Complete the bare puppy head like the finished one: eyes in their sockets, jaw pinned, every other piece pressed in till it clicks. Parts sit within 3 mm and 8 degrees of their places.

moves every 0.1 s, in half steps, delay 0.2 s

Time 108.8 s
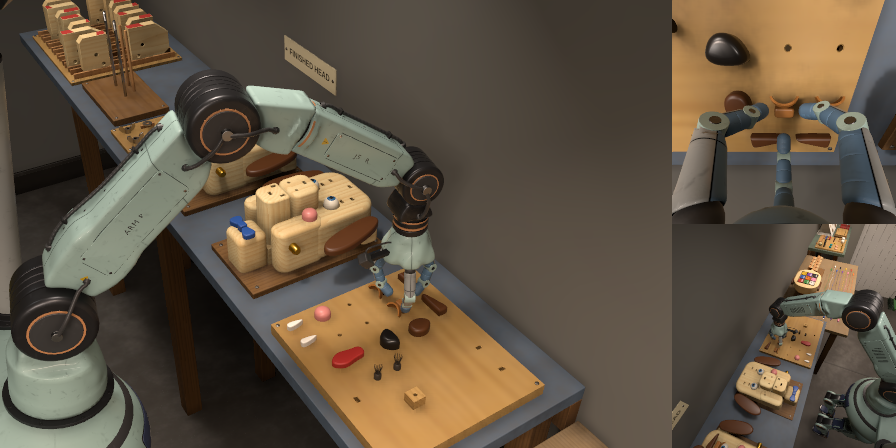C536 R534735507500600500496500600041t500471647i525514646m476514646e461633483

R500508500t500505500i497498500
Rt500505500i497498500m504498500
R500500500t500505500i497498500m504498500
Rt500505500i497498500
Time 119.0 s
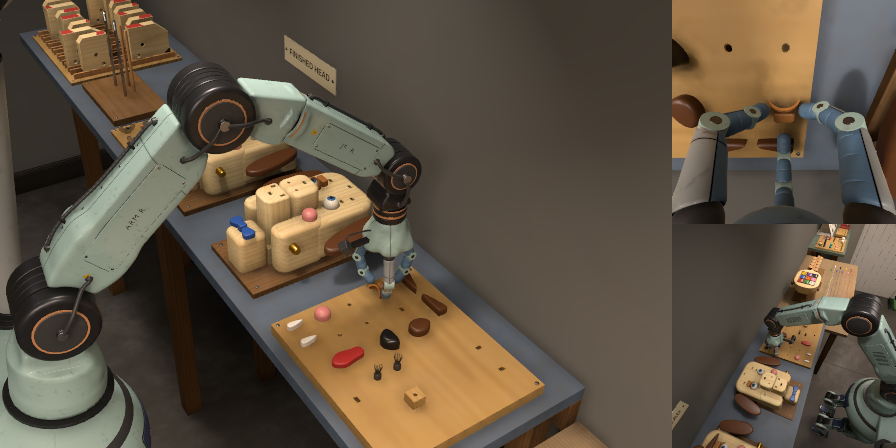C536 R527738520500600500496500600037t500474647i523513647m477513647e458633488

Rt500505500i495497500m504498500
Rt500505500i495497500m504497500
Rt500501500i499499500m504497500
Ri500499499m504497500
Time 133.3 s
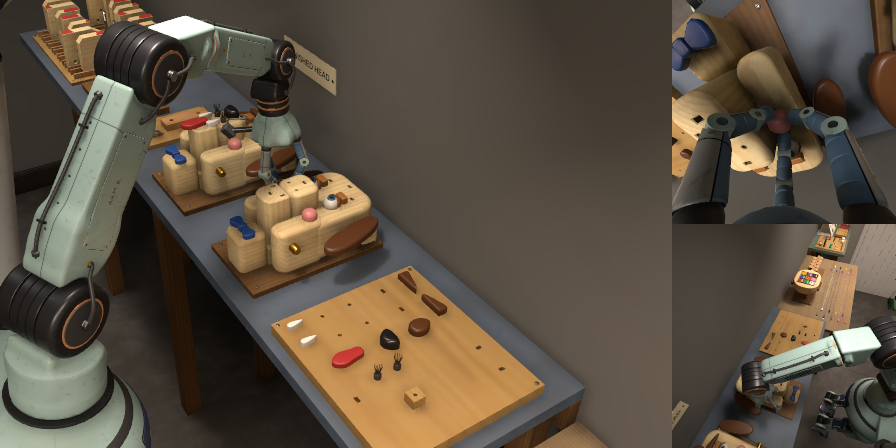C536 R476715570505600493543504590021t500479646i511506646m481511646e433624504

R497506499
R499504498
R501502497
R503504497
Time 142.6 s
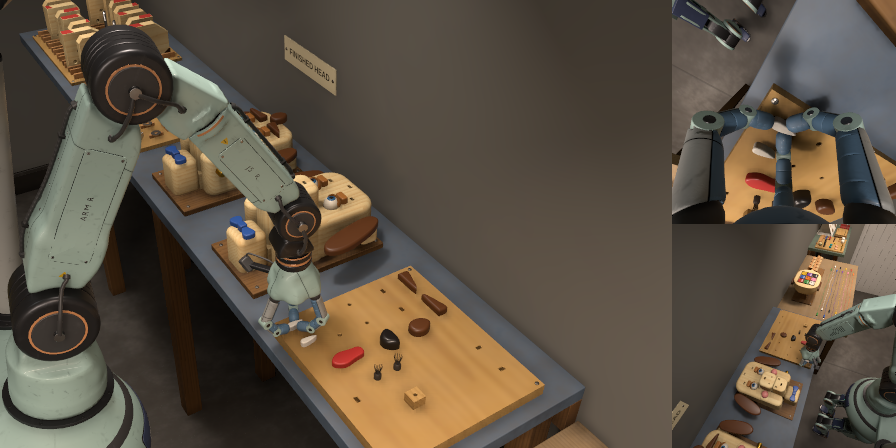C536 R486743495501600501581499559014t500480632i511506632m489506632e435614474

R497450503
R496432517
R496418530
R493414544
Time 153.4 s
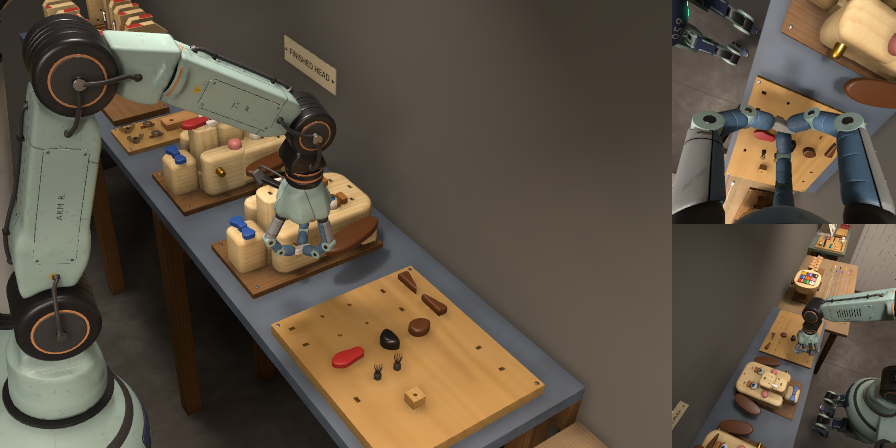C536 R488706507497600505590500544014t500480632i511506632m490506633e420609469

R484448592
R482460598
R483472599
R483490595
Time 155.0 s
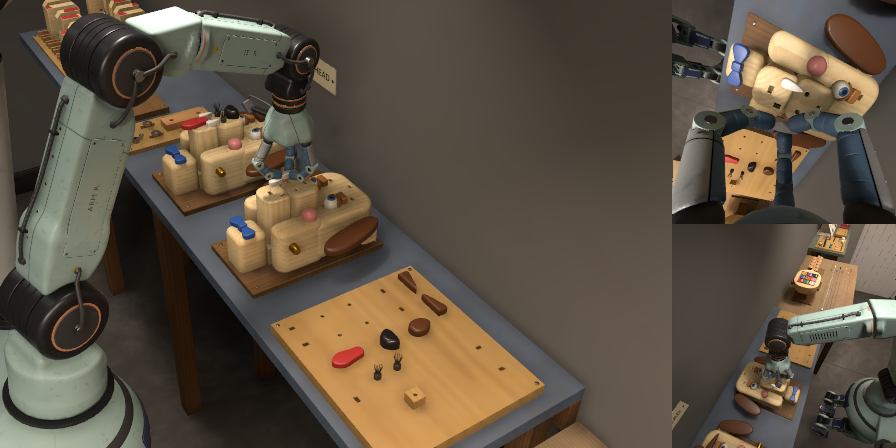C536 R481700550496600506590501544014t500481632i511507633m490506633e428614484

R495530498500500491500
R497530499
R500522500
R500512500
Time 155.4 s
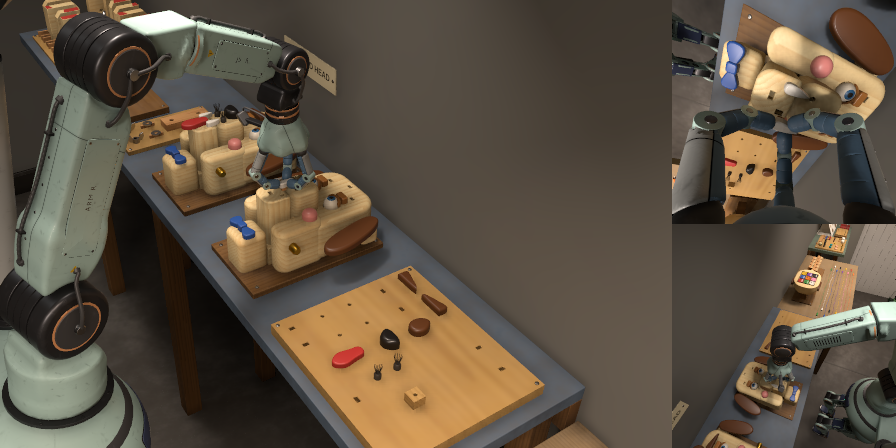C536 R480705549502600507590495544014t500481632i511507633m490506633e427613483

R499506498
R501504497
R502504499
R501506502
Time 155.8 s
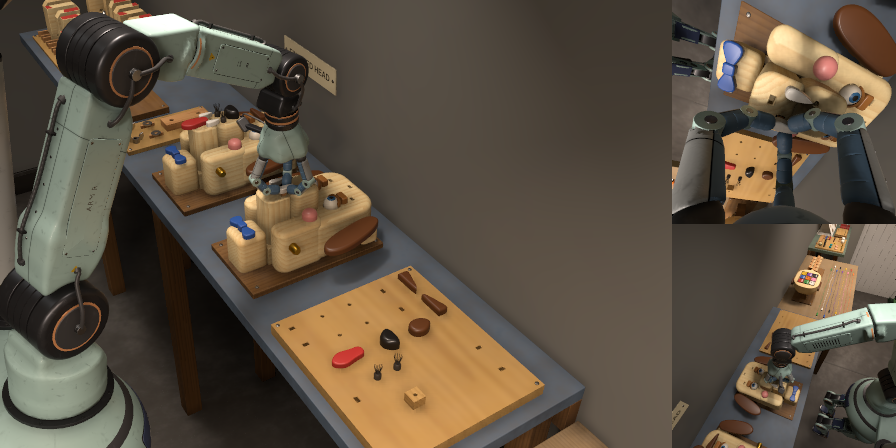C536 R480707549502600507590495544014t500481632i511507633m490507633e427613484

R499506503
R497506503
R498508501
R499506498
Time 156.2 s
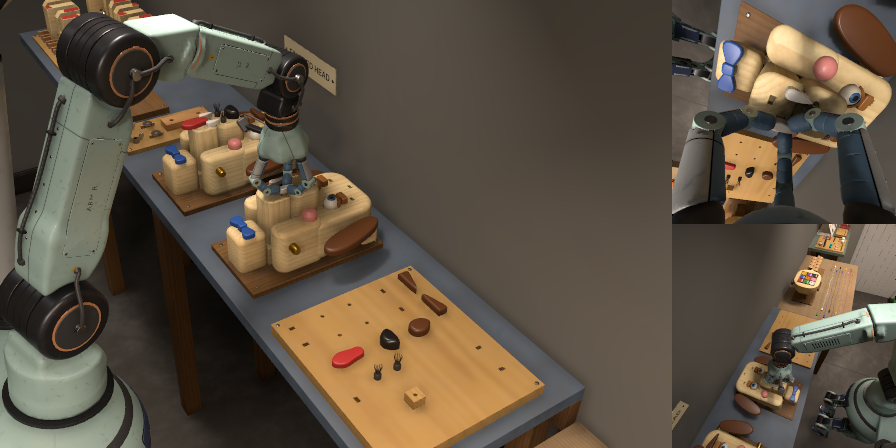C536 R480708549502600507590495544014t500481631i511507633m490507633e427614484

R501502497t500504498i490497494m510497493
R502502499
hold
hold
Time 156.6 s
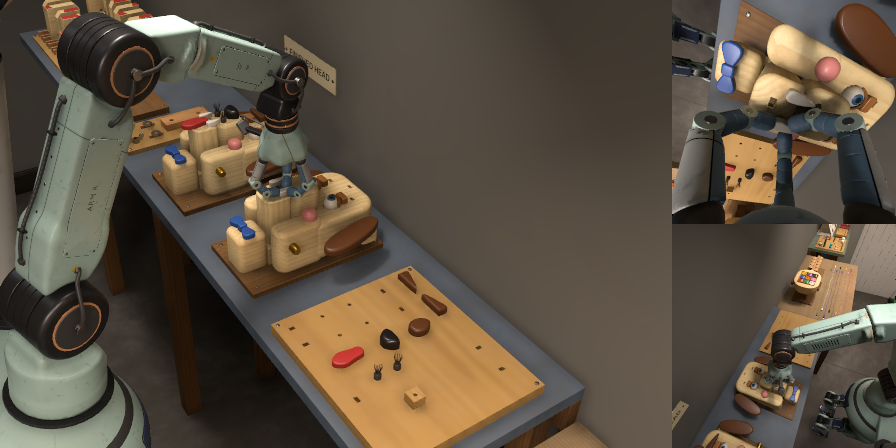C536 R480709549502600507590495544014t500481632i511507633m490507633e427614484

Rt500503499i493498496m508498495
Rt500501500i497499499m503499499
Rt500499500i501500500m499500500
Rt500497500i503502500m497502500
Rt500494500i505503500m495503500
Rt500492500i510506499m488506499
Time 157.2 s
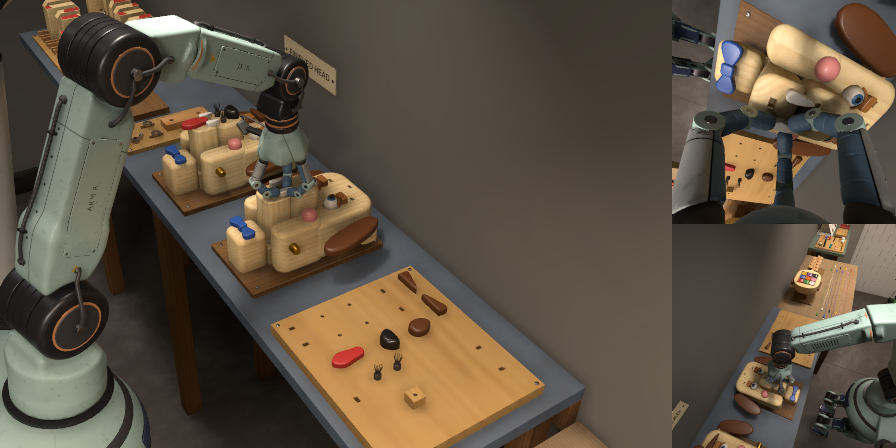C536 R480709549502600507590495544014t500481632i511507633m490507633e428614484

Rt500495501i508504500m491504500
Rt500501501i505502500m494503500
hold
hold
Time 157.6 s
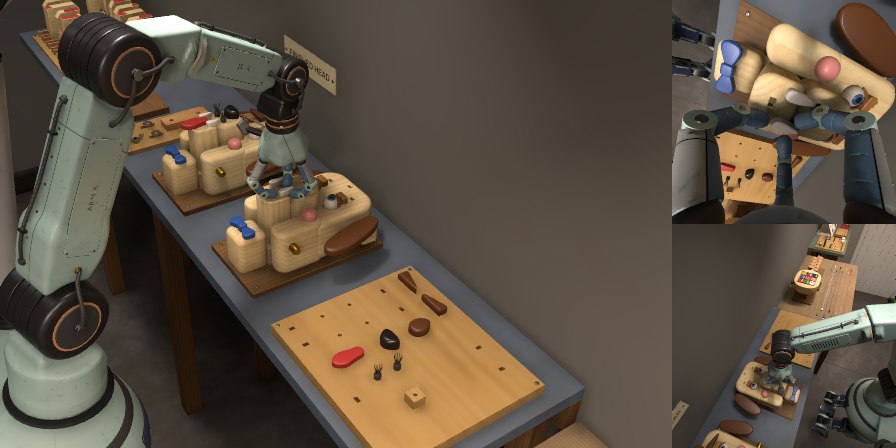C536 R480709549502600507590495544032t500473632i519512632m481511633e428614484

hold
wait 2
R500498500
R500496500
R500492500
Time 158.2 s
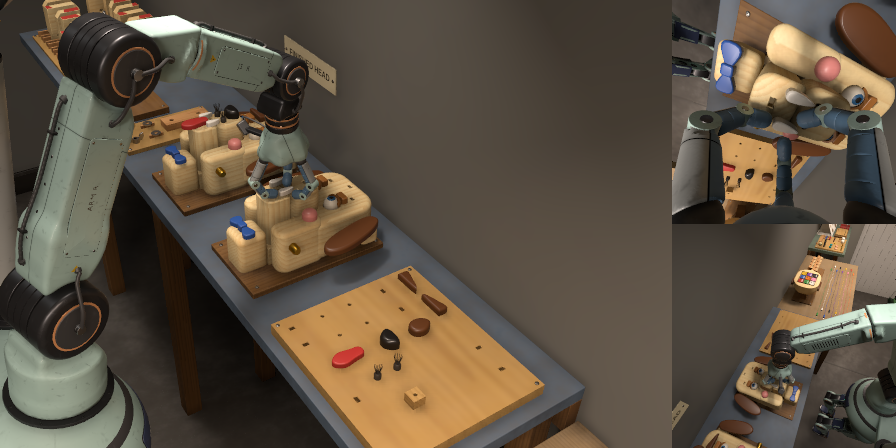C536 R480709549502600507590495544032t500476633i521512633m479512633e428614484

R500486500
R504478498
R510474493
R527478486500502500500
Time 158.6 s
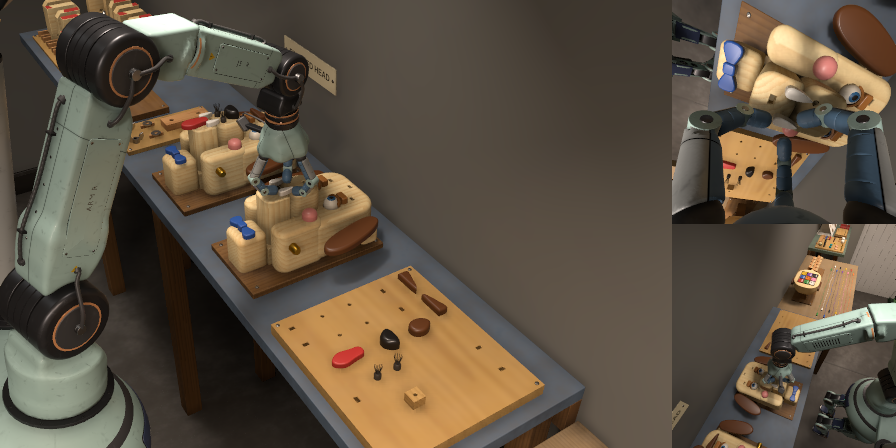C536 R480706549502600507590495544032t500476633i521512633m479512633e427613484

R539484479498504501500
R539496479498504501500
R531506482
R519512489499502498500
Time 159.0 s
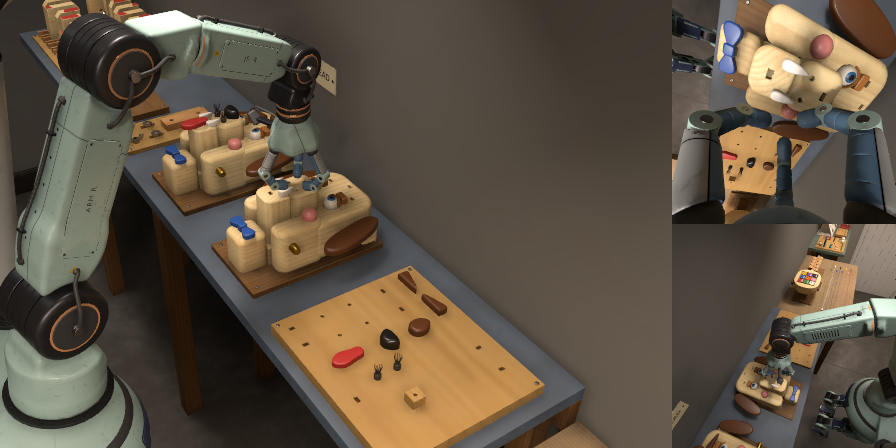C536 R486702545502600506590496543032t500476633i521512633m479512633e428613483

R509514496
R502510499
R500504500
hold
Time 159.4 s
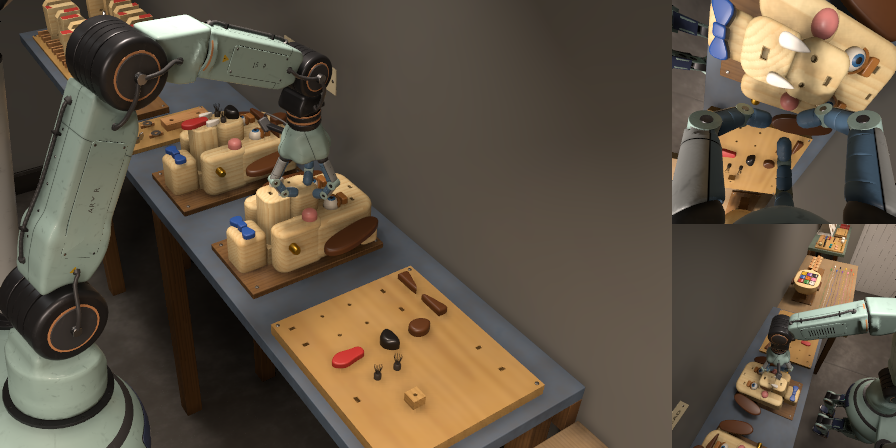C536 R490705543502600506591496542032t500476633i521512633m479512633e430614483

hold
Rt500498502i502501502m498501502
Rt500485510i512507510m487507510
Rt500467515i531518516m469517516
Rt500450512i544525512m456525512
Ri539522504m461522504
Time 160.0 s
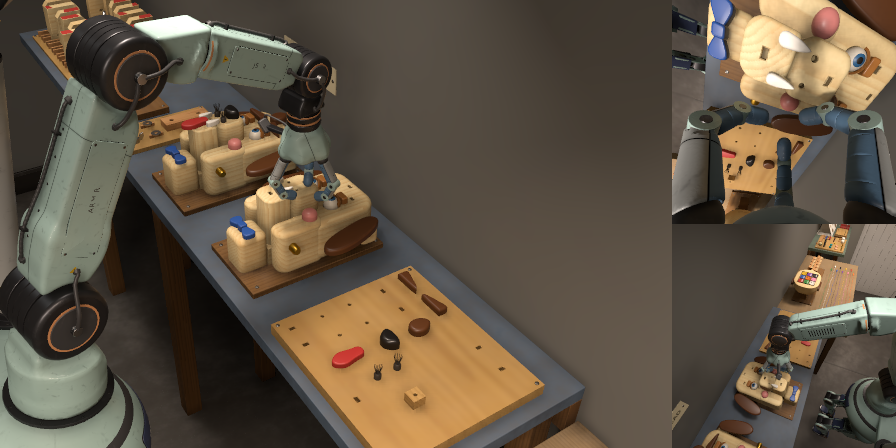C536 R490705543502600506591495542046t500469639i526515639m473516639e430614483

Rt500473499i524514498m476514498
Rt500488498
hold
hold
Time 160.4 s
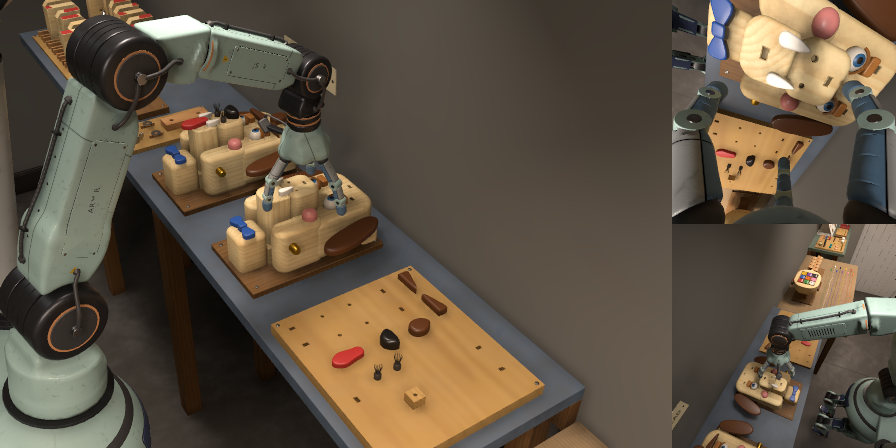C536 R490705543502600506591495542142t500422648i569540647m431540647e430614483

R509500496t500512500i490494500m510494500
R521500489
R537502479499504503500t500511499i491494499m509495499
R554504470498506501500t500507499i492495499m508495499
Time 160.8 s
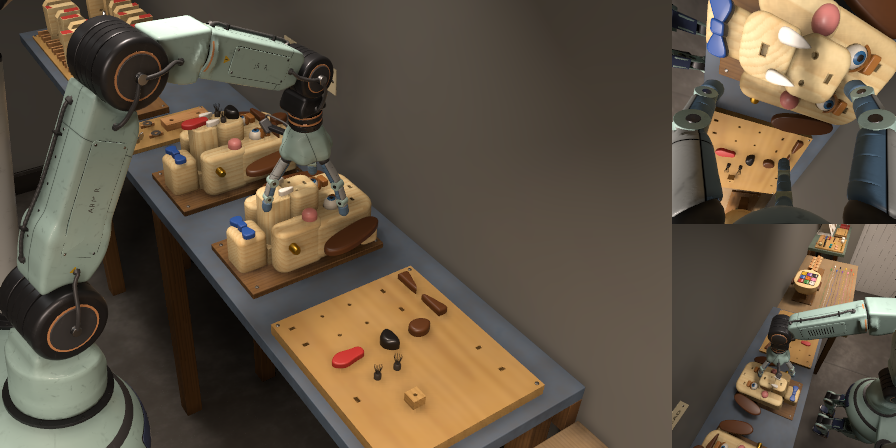C536 R491705543502600506591495542136t500424648i565538647m434538648e430614483

R572506460498506501500t500506500i491495500m509495500
R583506455498508501500t500505500i489494500m510494500
R588510452497510499500t500505500i489494500m510494500
R587516451497510499500t500507500i496498500m509495500
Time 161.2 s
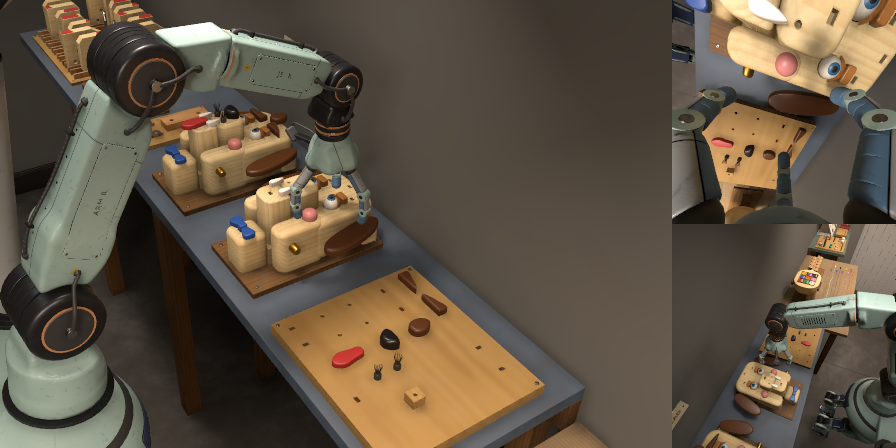C536 R504706535501600505593497538111t500435647i554531647m445531647e436617484

R587522451498510501500t500508500i496498500m504498500
R585526454497510499500t500508500i497498500m503499500
R583534455497510499500t500497500i498499500m502499500
R581542456497510499500t500501500i492496500m508496500
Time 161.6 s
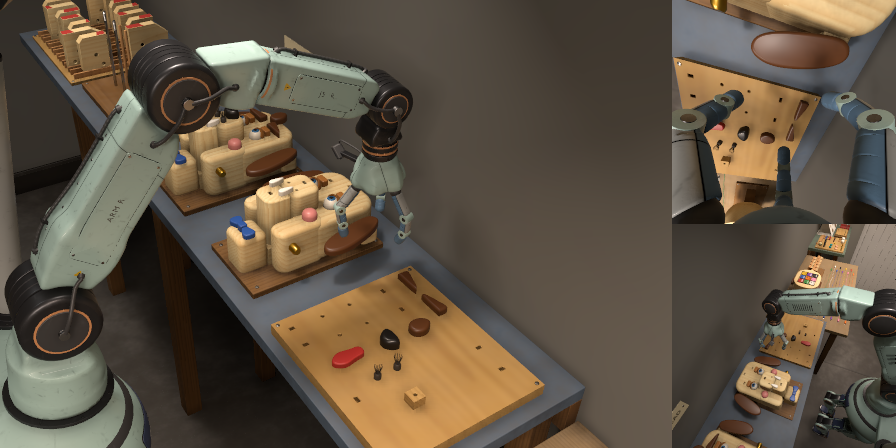C536 R523709524500600503595499531094t500443647i547527647m454526647e447623484

R574552459497510499500t500503500i499499500m501500500
R563560466497508499500
R546562475497506499500t500502500i500499500m499500500
R528560485499504498500t500502500i502501500m498501500
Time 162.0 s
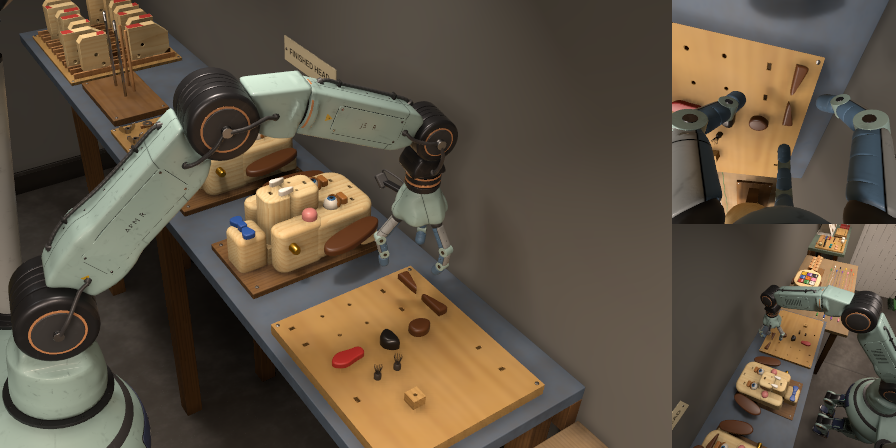C536 R540719514500600501597499523086t500445647i542525647m458525647e461633484

R513544494i501501500
R504528498
R500512500
hold
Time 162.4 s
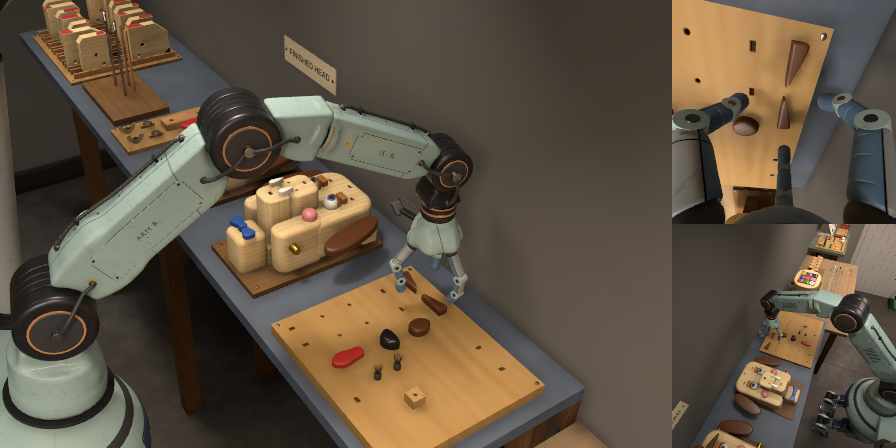C536 R546730511501600501598499521087t500448647i544525647m456526647e468641485

hold
R500512500
R500524500
R498528501498498501500
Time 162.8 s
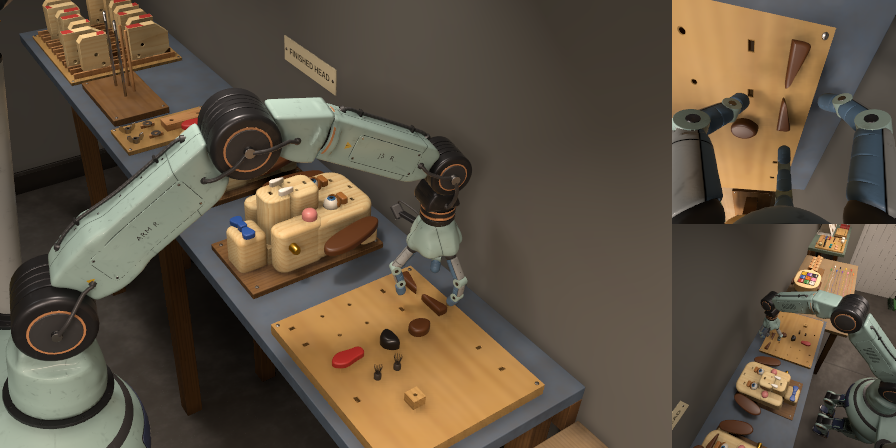C536 R546732511501600501598499521087t500448647i544526647m456526647e468641485

R498526501t500505500i496497500m504497500
R501520502
R501512502t500505500
Rt500505500i496498500m504498500
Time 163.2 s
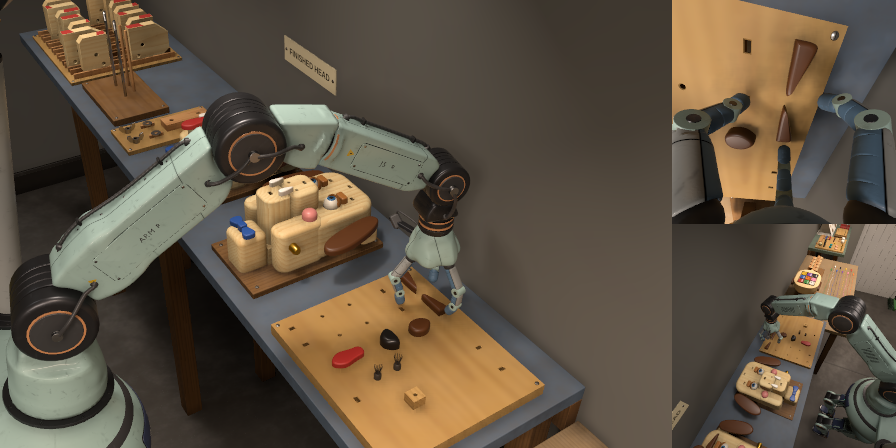C536 R546738512501600500598499522083t500450647i543525647m457525647e469643485

Rt500505500i495498500m501500500
R500500500t500505500
Rt500505500i496498500
Rt500505500i496497500
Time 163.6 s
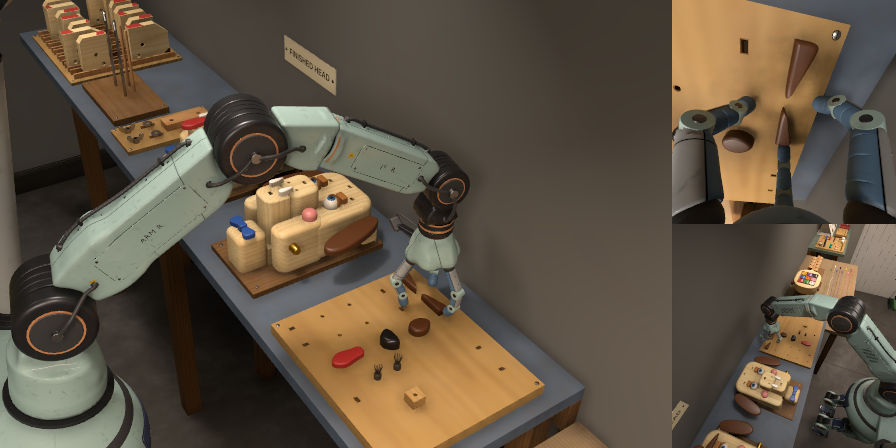C536 R546739512501600500598499522074t500456647i538522647m459524647e470644486

Rt500506500i496497500
Rt500506500i496497500
Rt500506500i495498500
Rt500506500i495498500
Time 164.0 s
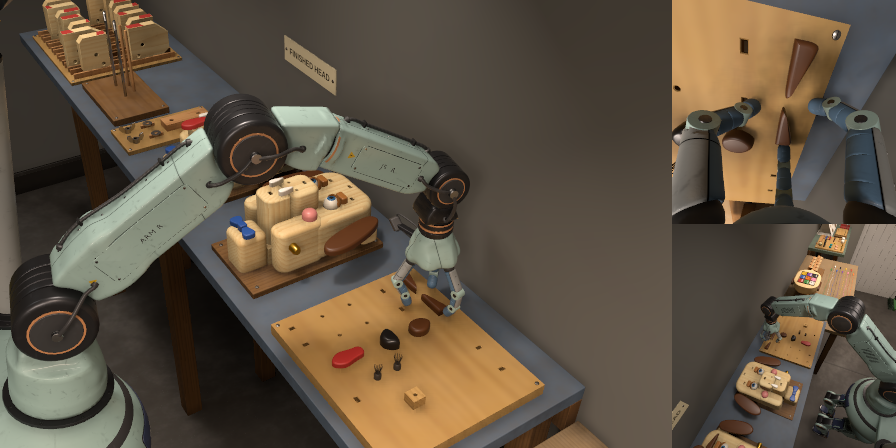C536 R546739512501600500598499522067t500463647i534519647m459524647e470644486

Rt500506500i495498500
Rt500506500i496497500
Rt500506500i496497500
R500502500t500506500i496497500
